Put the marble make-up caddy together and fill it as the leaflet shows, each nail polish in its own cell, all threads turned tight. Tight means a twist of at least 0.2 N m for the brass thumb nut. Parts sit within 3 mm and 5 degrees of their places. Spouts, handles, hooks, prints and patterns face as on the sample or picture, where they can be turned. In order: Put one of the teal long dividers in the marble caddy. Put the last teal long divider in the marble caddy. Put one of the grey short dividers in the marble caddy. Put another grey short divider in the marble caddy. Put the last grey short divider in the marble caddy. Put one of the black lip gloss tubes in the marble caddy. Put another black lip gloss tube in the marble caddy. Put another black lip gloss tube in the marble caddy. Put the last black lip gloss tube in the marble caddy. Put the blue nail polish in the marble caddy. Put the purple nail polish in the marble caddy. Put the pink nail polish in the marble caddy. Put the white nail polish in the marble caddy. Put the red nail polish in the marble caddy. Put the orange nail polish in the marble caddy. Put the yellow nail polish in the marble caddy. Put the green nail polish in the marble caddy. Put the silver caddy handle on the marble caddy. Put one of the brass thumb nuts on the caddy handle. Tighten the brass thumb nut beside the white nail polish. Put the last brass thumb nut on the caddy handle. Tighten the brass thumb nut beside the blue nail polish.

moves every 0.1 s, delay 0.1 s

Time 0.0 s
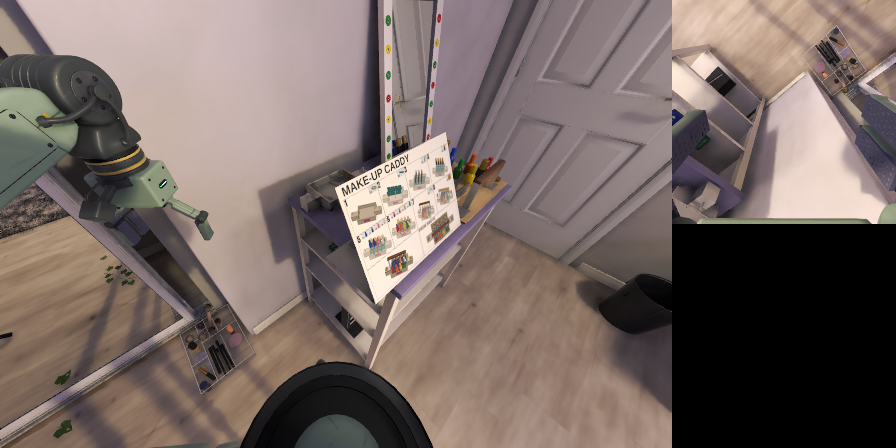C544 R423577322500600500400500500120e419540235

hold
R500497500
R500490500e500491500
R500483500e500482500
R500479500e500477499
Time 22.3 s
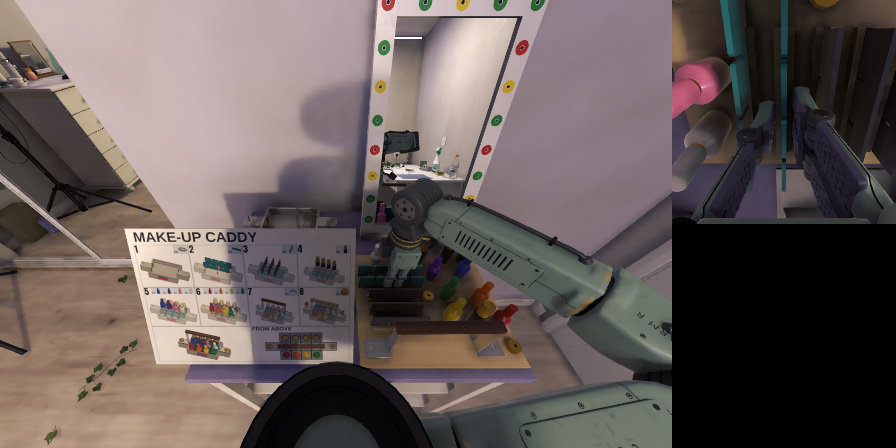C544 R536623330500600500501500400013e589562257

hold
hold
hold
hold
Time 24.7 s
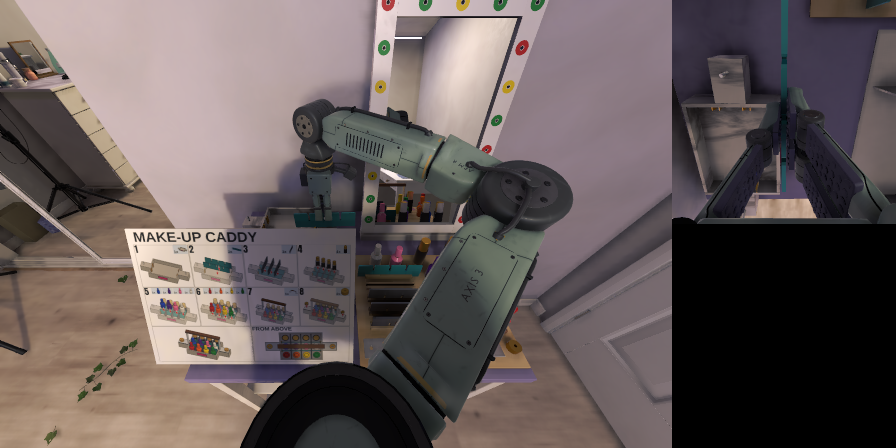C544 R489601368503600499500499400003e559548310

R456505537501500499500
R456506537
R457507536501500499500e450506527
R462510532e453506522
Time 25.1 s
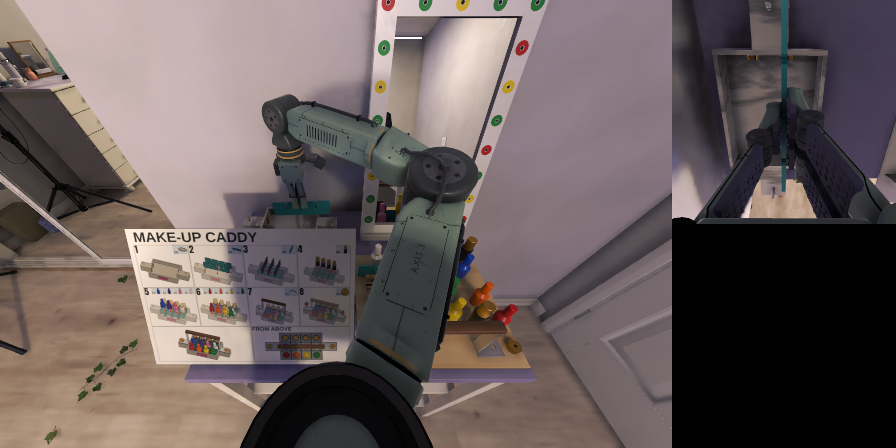C544 R471603383504600499500499400003e540550324

R473515523
R487521512
R497518505
R500512501
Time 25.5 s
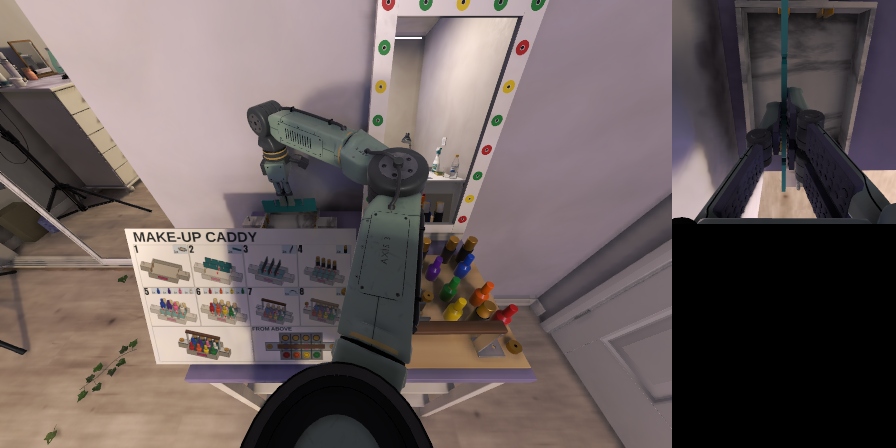C544 R461610391505600500500500400003e525553331

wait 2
R500500500
hold
R500501500
R500505500
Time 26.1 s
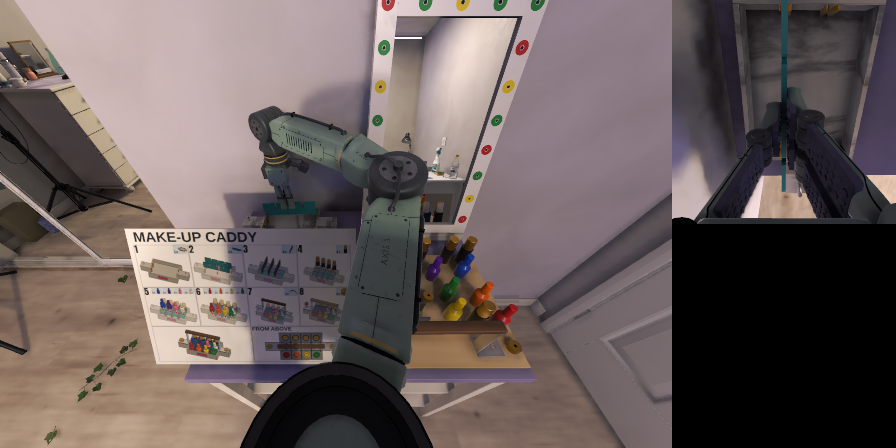C544 R461611391505600500500500400003e526555331

R500509500500500501500
R499509500
R499506500
R499505499
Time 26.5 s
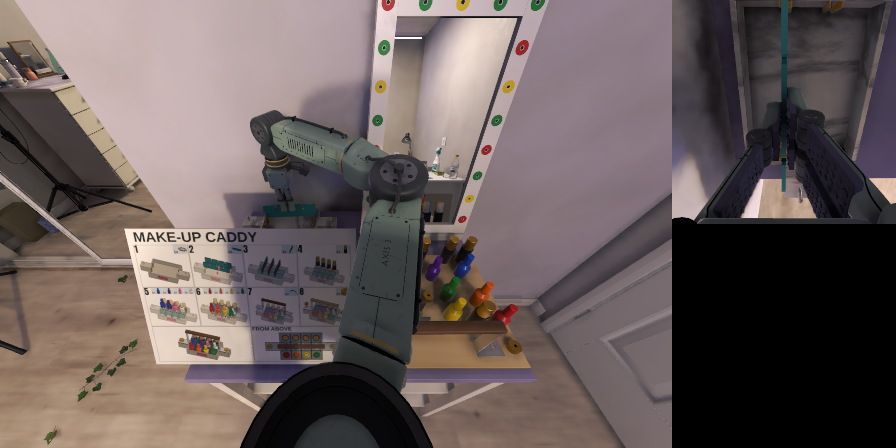C544 R461614391504600500500500400003e526557331

R499506500500500501500
R501507500500500502500
R501508500500500503500e507502498
R502510500501500504500
